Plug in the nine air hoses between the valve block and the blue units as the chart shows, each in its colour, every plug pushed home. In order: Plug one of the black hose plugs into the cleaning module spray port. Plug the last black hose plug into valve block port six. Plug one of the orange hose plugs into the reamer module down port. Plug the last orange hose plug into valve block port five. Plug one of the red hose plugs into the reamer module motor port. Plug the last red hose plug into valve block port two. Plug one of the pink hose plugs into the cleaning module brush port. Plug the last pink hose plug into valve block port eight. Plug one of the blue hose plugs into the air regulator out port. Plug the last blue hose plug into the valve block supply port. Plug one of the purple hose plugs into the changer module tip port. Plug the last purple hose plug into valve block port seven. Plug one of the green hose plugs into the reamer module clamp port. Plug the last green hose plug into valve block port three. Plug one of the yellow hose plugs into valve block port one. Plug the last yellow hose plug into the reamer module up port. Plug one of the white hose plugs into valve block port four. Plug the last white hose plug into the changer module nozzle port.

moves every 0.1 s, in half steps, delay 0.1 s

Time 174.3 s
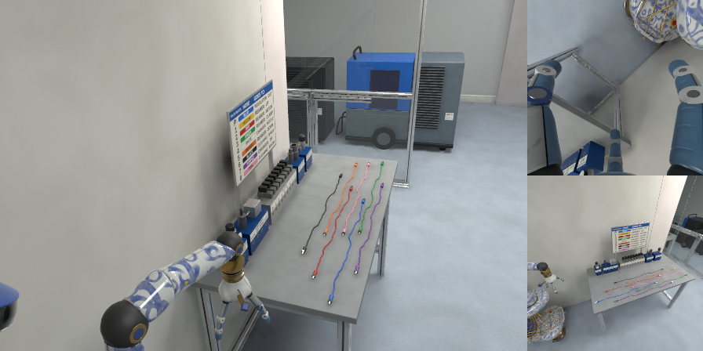C527 R466731475500600501401500517142t500418647i571541647m429541647e416669411

hold
R487500503500504500500t500506500i495497500m505497500
R465500505500510500500t500512500i490494500m510494500
R449500508500520500500t500511500i490494500m510494500
R445498509500528500500t500509499i491495499m509495499
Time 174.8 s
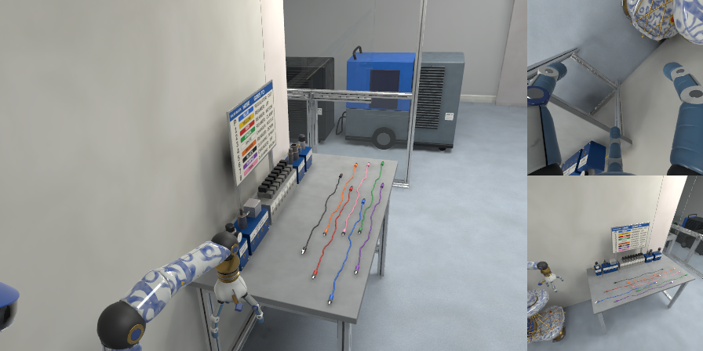C527 R460731476500600501403500525126t500429647i561535647m439535647e414668409

R442498508500532500500t500506500i491495500m509495500
R441500510500534500500t500505500i490495500m510495500
R441500510498534501500t500506500i490494500m510494500
R441500510498534501500t500507500i490494500m510494500
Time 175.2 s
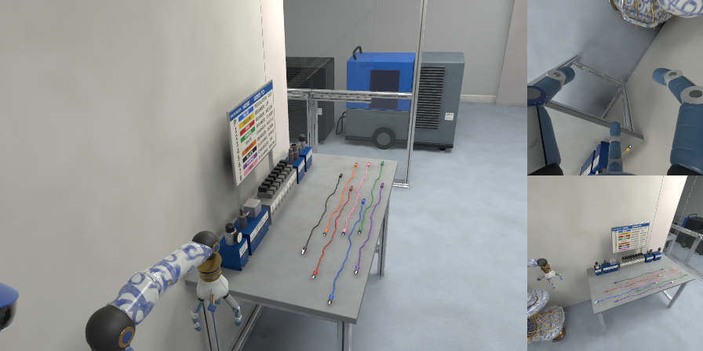C527 R448731478501600501412500547104t500437647i550529647m450529647e410668406

R441498510500534500500t500508500i490494500m510494500
R441498510500534500500t500508500i490494500m510494500
R442500508501534502500t500508500i490494500m510494500
R442500508501534502500t500508500i490494500m510494500
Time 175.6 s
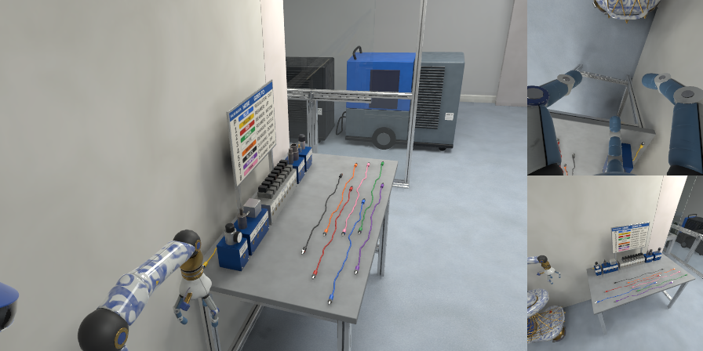C527 R435731480501600501427500568079t500447647i538522647m462522647e407667403

R441500510498534501500t500508500i489494500m511494500
R439500511498534501500t500511500i489494500m511494500
R445500509501532502500t500512500i489494500m511494500
R454500507501528502500t500512500i495497500m505497500
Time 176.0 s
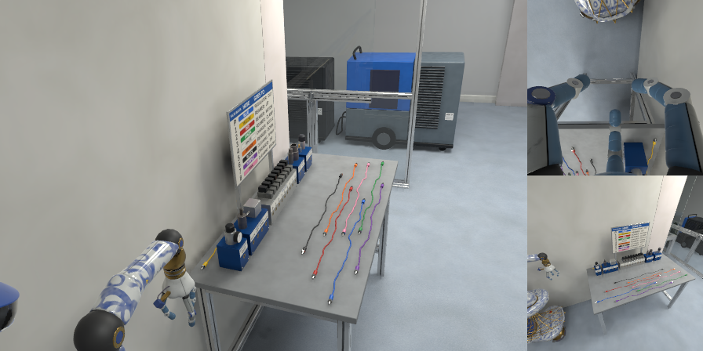C527 R423731482501600500446500584051t500459647i526515647m474515647e405667403

R470500504500518500500t500512500i495497500m505497500
Rt500513500
Rt500504498i492495497m508495497
Rt500513494i481489490m519489490
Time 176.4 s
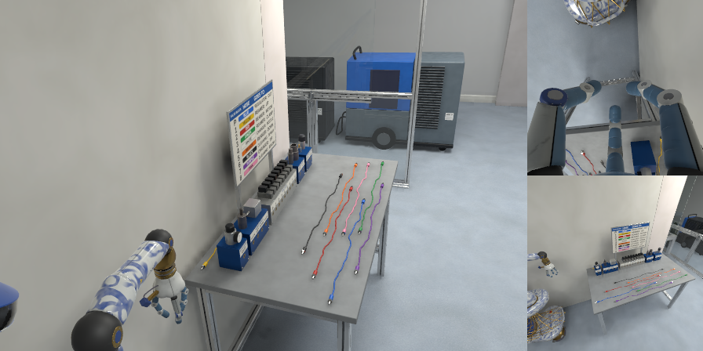C527 R419731482501600500453500588033t500473646i520512646m480512646e405667402

Rt500502499i499499499m501499499
R500496500t500508499i494497498m506497498
R500488500t500497503i511506505m489506505e500488500
R500476500e500476500
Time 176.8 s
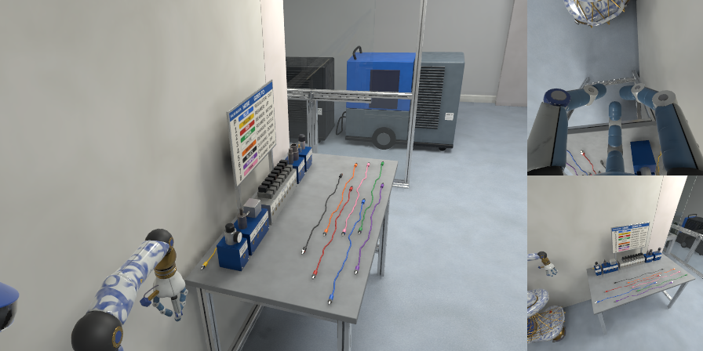C527 R419730482501600500452500588018t500479645i513508644m487508644e405667402

R500466500t500496502e500464500
R500456500e500460500
R500446500e500458500
R500450500e500458500
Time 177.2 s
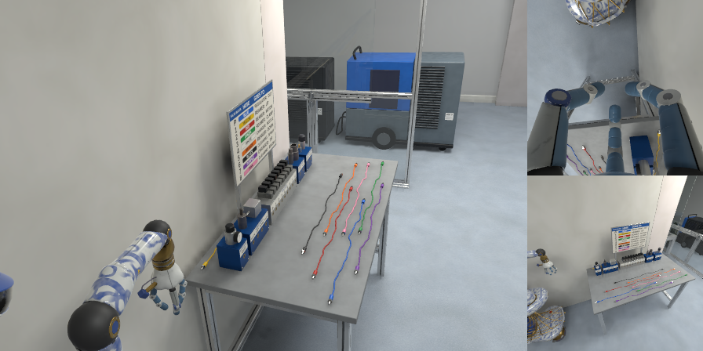C527 R419721482501600500452500588032t500476646i521512646m479512646e405659402

R500454500e501458502
R500460500e501458502
R500460500e498458501
R500458500e498458501
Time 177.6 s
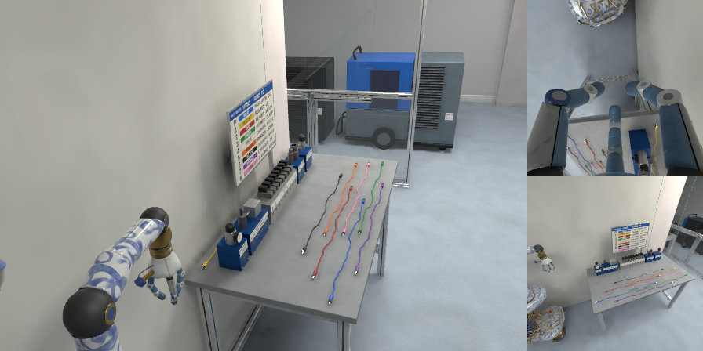C527 R419712482501600500452500588033t500476646i521512646m479512646e405650402

R501458502e500458500
R500458500e501458502
R500458500e500458500
R500456500e500458500
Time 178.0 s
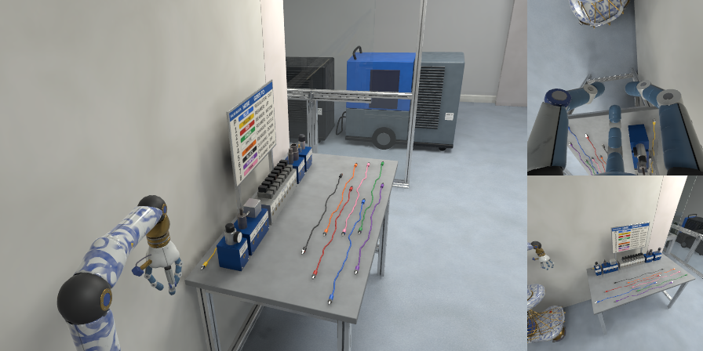C527 R419703482501600500452500588033t500476646i521512646m479512646e405641403

R500458500e500458500
R500460500e500458500
R500458500e500458500
R500458500e500458500
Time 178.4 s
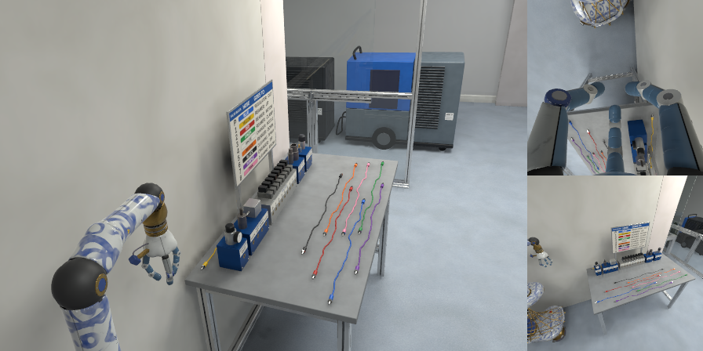C527 R419694482501600500452500588033t500476646i521512646m479512646e405632403

R500458500e500458500
R500460500e500458500
R500464500e500458500
R502474499e500462500
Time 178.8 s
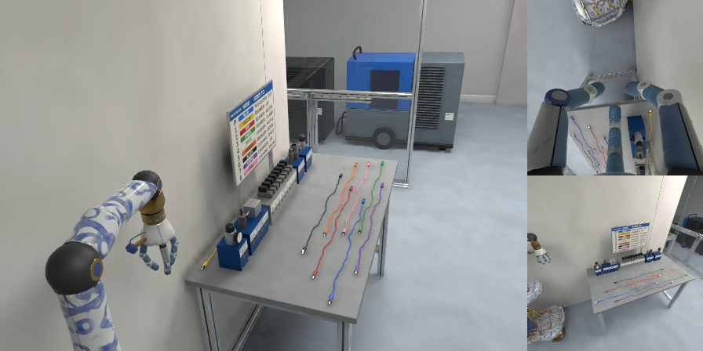C527 R419685482501600500452500588033t500476646i521512646m479512646e405623403

R500486500e500476500
R500496500
hold
hold
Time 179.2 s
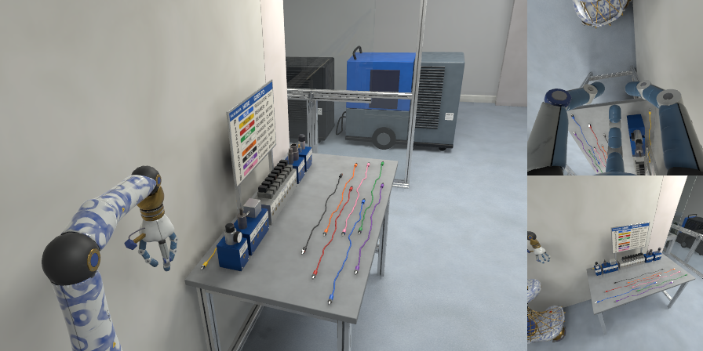C527 R419684483501600500452500588033t500476646i521512646m479512646e405620403

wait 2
B500499501
B500495504
B500489507
B500484511
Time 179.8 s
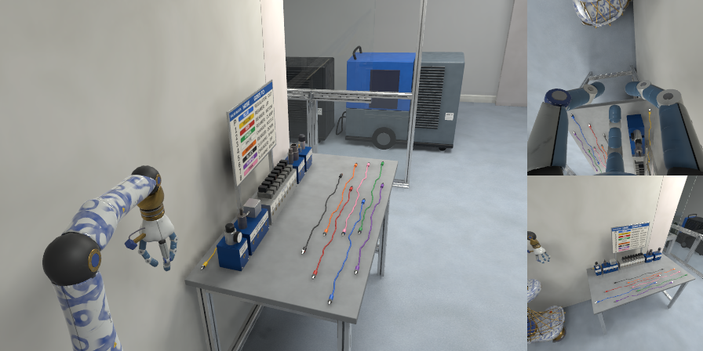C527 R420684482501600500451500587033t500476646i521512646m479512646e407620402

B500479515
B500474519
B500469522
B500465526
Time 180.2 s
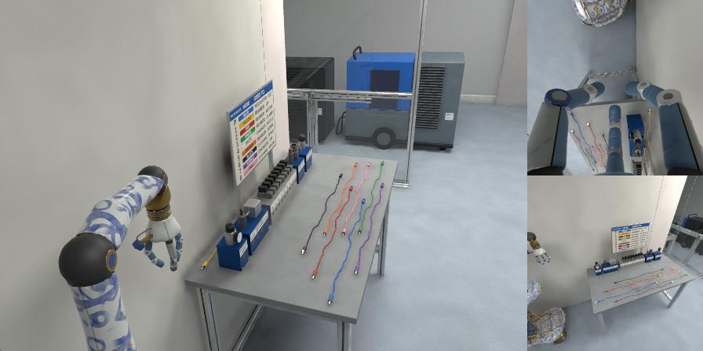C527 R425684481501600500447500585033t500476646i521512646m479512646e416620401

B501460529
B501456532
B501453534
B501449537
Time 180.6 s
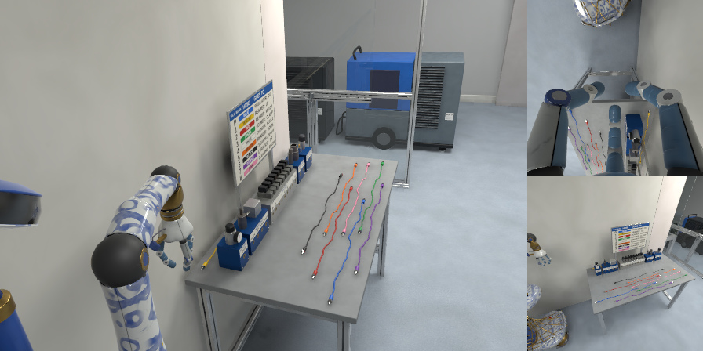C527 R434684481501600500439500580033t500476646i521512646m479512646e433620400

B501445539
B501443540
B502442542
B502440543
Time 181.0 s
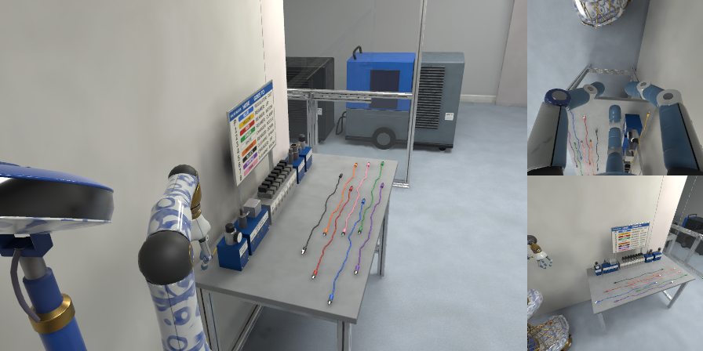C527 R446684481501600500430500572033t500476646i521512646m479512646e454620400

B502439544
B502437545
B502438544
B502438545
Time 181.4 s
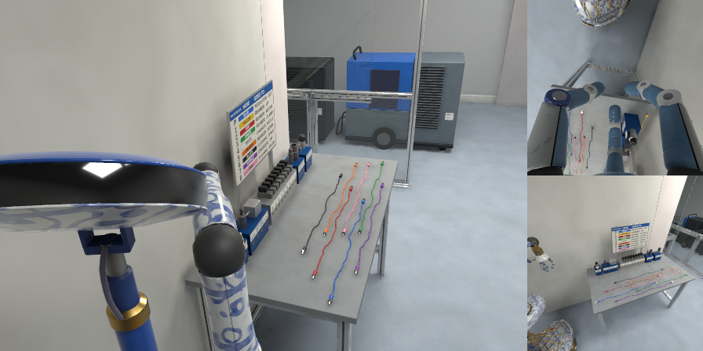C527 R459684483500600500422500562033t500476646i521512646m479512646e478620404

B502439544
B501440543
B501441542
B501444541
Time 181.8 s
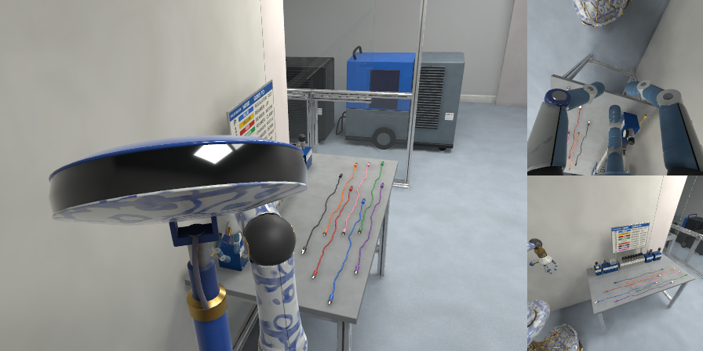C527 R471684486500600501414500551033t500476646i521512646m479512646e500620410

B502447539
B501449537
B501452534
B501456531
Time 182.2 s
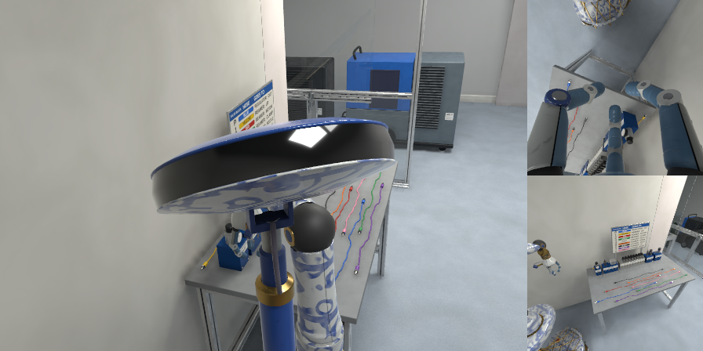C527 R481684490500600501409500542033t500476646i521512646m479512646e518620418

B501460529
B500464526
B500469523
B500473519
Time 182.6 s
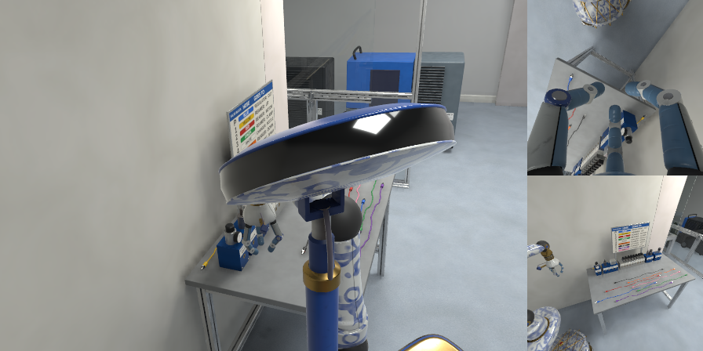C527 R488684494500600501406500535033t500476646i521512646m479512646e530620425

B500479515
B500484511
B500490507
B500494504
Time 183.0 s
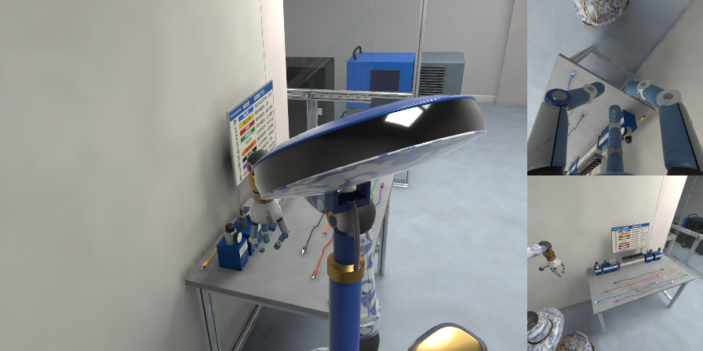C527 R491684496500600501405500531033t500476646i521512646m479512646e536620428

B499496503
B495493506
B491486512
B487479518
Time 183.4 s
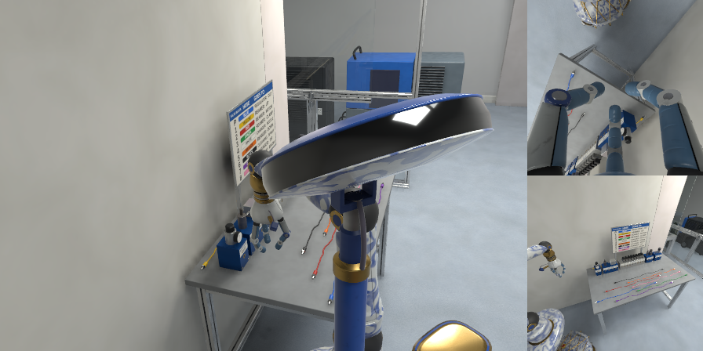C527 R493684495500600501404500529033t500476646i521512646m479512646e540620428

B483473523
B480467528
B478463531
B476460534
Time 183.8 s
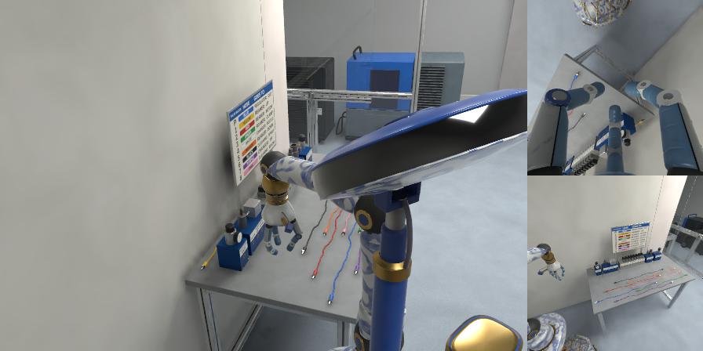C527 R503684491500600501402500522033t500476646i521512646m479512646e554620429

B476459535
B475457535
B475458534
B477461532
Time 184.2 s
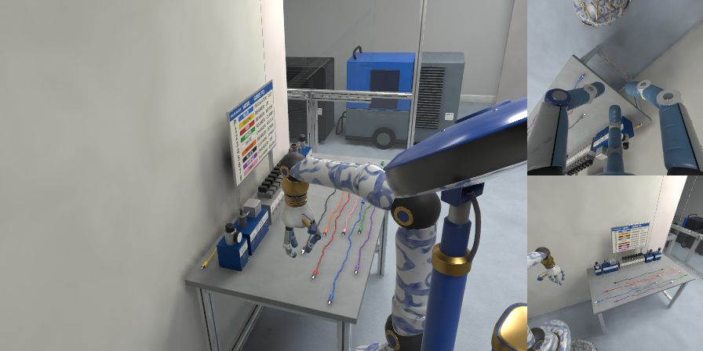C527 R516684488500600501401500512033t500476646i521512646m479512646e573620431

B480465530
B482470525
B485475521
B489482515
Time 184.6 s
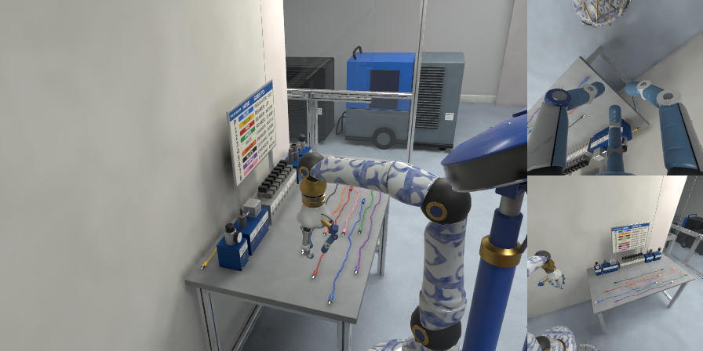C527 R525684487500600501400500504033t500476646i521512646m479512646e586620434

B493489509
B497495504
B498494505
B496488509
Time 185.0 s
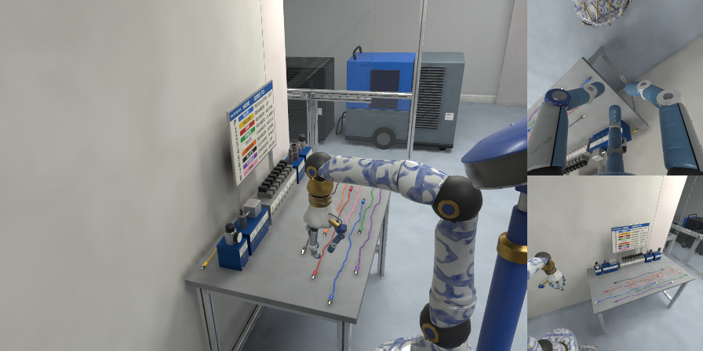C527 R527684486500600501400500502033t500476646i521512646m479512646e590620435

B494479515
B492472521
B491465526
B489459530
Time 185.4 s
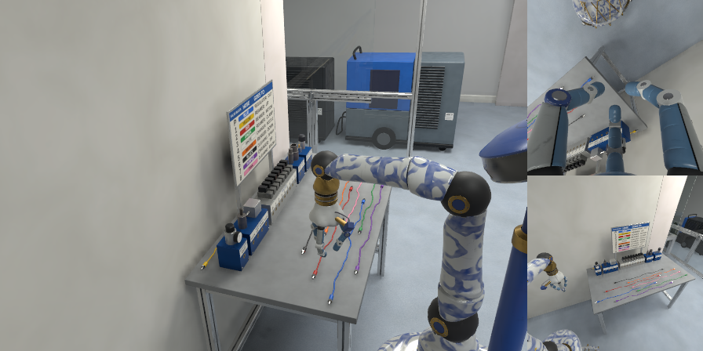C527 R533684488500600501400500496033t500476646i521512646m479512646e599620441

B488455533
B487452536
B487452536
B487452535
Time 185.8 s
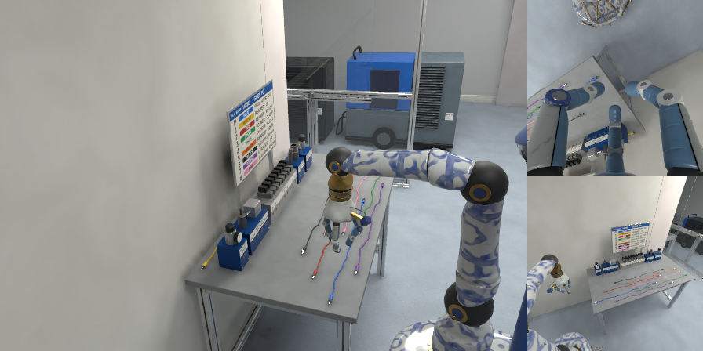C527 R544684493500600501401500486033t500476646i521512646m479512646e614620452

B488454534
B489457532
B490464527
B491469523
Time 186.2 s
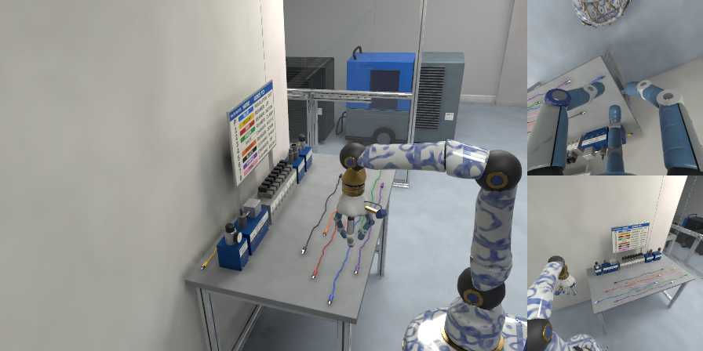C527 R552684499500600501403500477033t500476646i521512646m479512646e626620464

B493477517
B496485511
B498493505
B500496502
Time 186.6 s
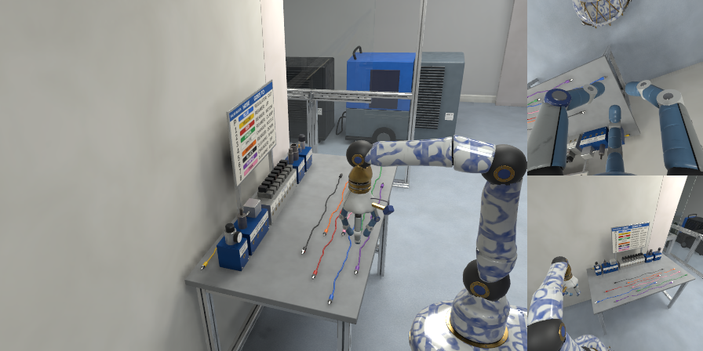C527 R555684501500600501404500473033t500476646i521512646m479512646e630620469

B502493500
B503488500
B504483500
B505478500
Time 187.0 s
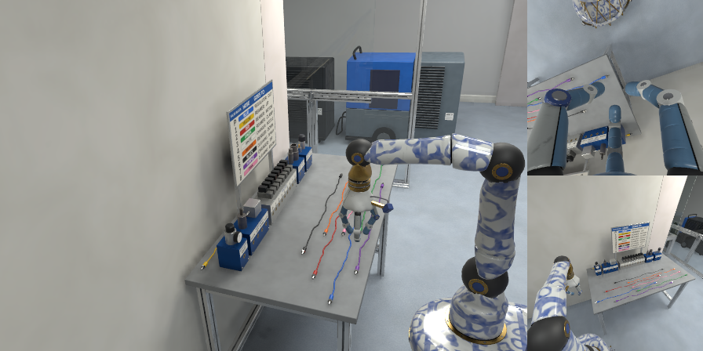C527 R556684505500600501404500473033t500476646i521512646m479512646e631620474

B507473500
B508467500
B509462500
B510458500
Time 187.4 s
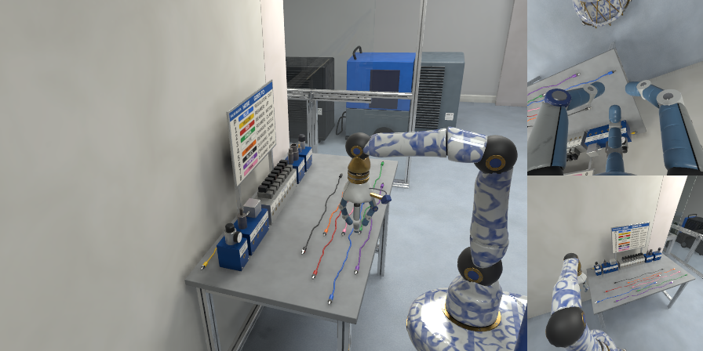C527 R558684519500600501404500473033t500476646i521512646m479512646e633620488

B512453500
B513449500
B513445500
B514442500
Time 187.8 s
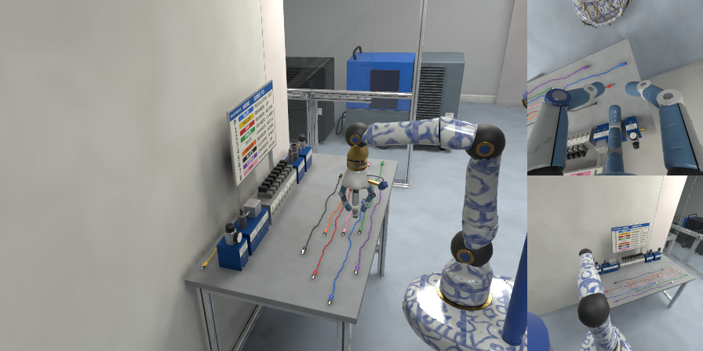C527 R561684541500600501404500473033t500476646i521512646m479512646e636620509

B515439500
B516434501
B516433500
B517431500
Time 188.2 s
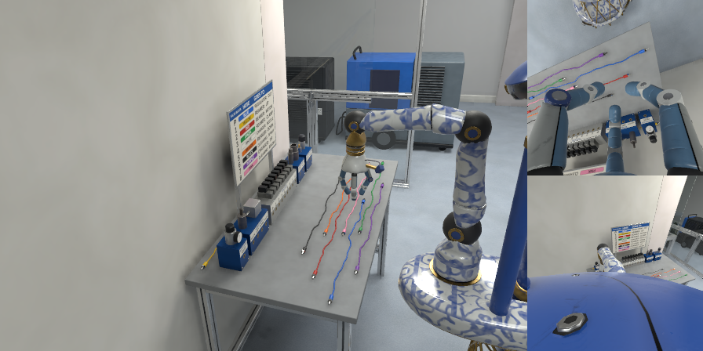C527 R566684568500600501404500473033t500476646i521512646m479512646e640620537

B517429500
B517428501
B517427501
B518425500
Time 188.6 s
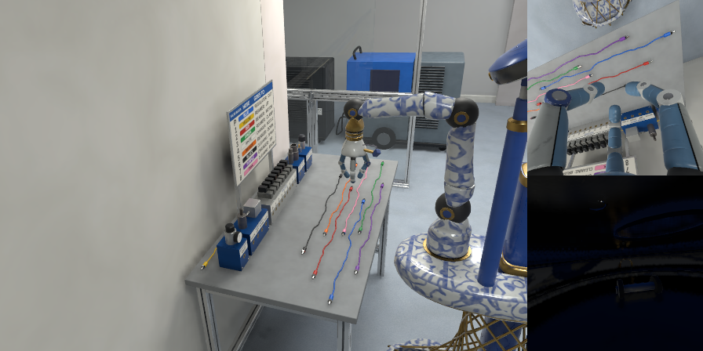C527 R570684599500600501404500473033t500476646i521512646m479512646e645620568

B518426500
B519425500
B518426500
B518427500
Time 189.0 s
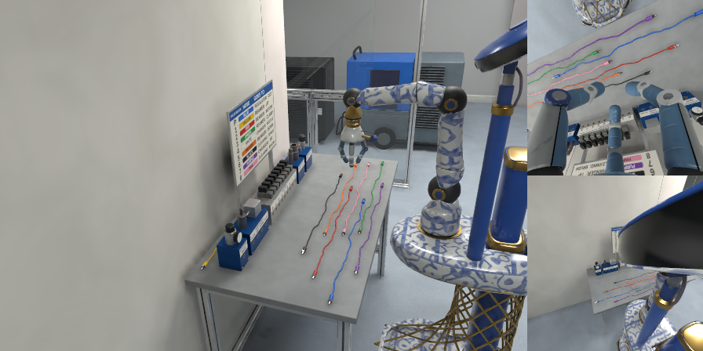C527 R575684631500600501404500473033t500476646i521512646m479512646e650620599

B517427501
B517430501
B516432500
B516435500
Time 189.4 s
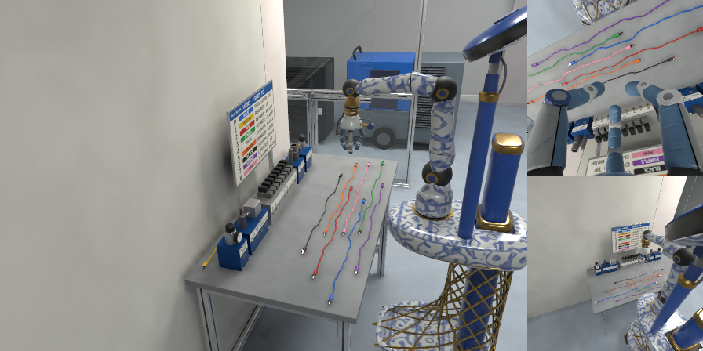C527 R580684661500600501404500473033t500476646i521512646m479512646e655620630

B515438500
B514441500
B514443500
B513447501
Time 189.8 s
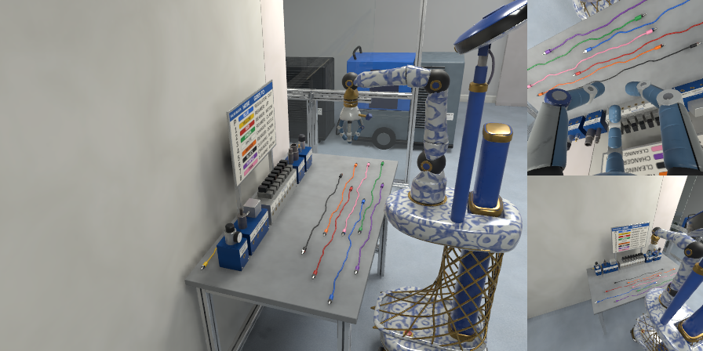C527 R584684687500600501404500473033t500476646i521512646m479512646e658620656

B512452501
B511456500
B509460500
B508465500
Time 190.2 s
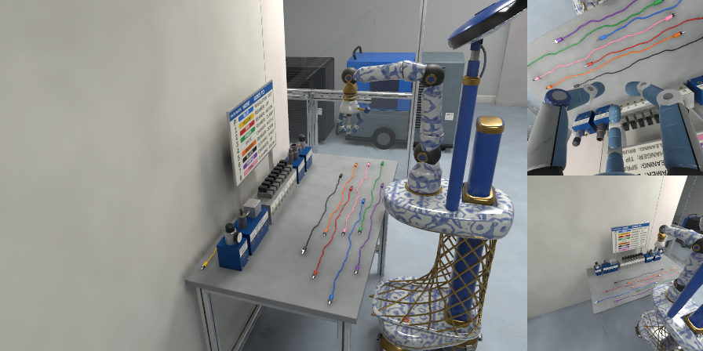C527 R586684707500600500404500473033t500476646i521512646m479512646e661620675

B507470500
B506475500
B505481500
B504485500
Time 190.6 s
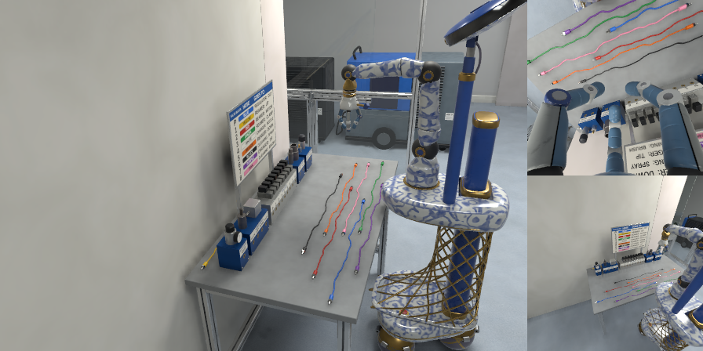C527 R588684718500600501404500473033t500476646i521512646m479512646e663620686

B502491500
hold
hold
hold
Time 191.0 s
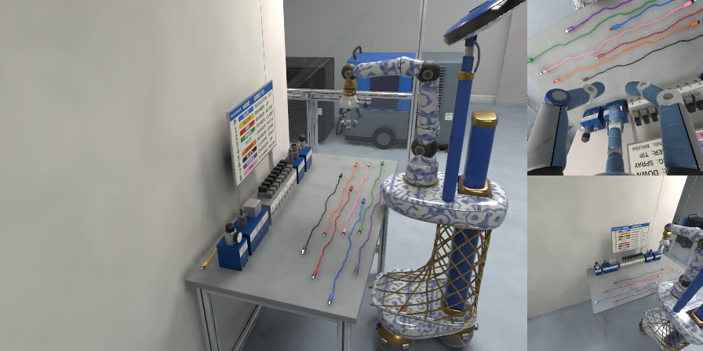C527 R588684720500600501404500473033t500476646i521512646m479512646e663620689

hold
hold
hold
R501516514500502500500
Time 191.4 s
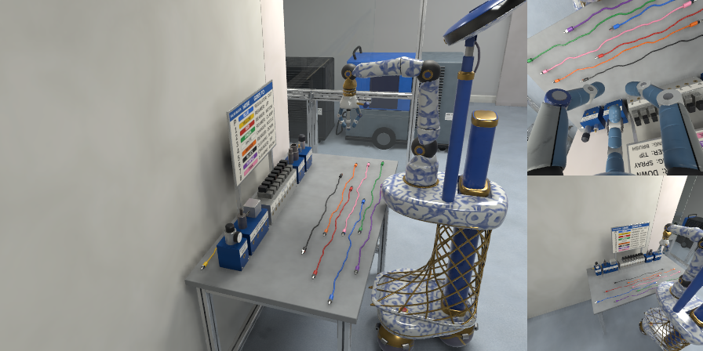C527 R588684720500600501404500473033t500476646i521512646m479512646e663620689

R501534533500504500500
R499550550500510500500
R501562561500514500500
R502568566500516500500
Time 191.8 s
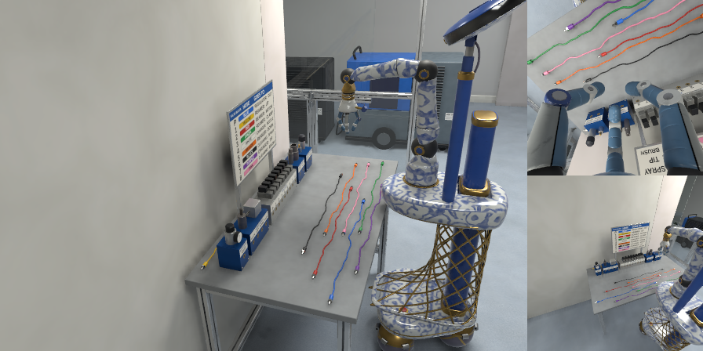C527 R588693729500600500402500479033t500476646i521512646m479512646e660620693

R503572567500516500500
R502572568501516502500
R502572568501518502500
R500572567501518502500
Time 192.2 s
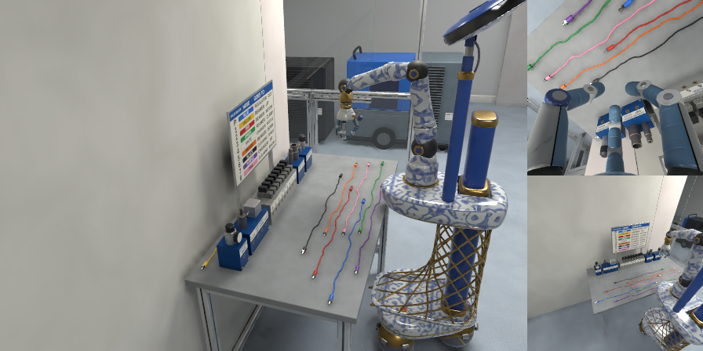C527 R589709744500600500400500491033t500476646i521512646m479512646e653622701

R500570567501516502500
R502566563501516502500
R503560557501514502500
R500546544503510500500
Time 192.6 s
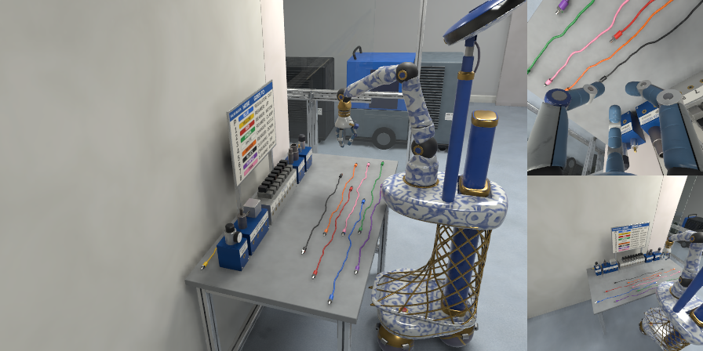C527 R589723757500600499400500503033t500476646i521512646m479512646e646626711

R500532531503508500500
R500516516
hold
R500500500500500500500
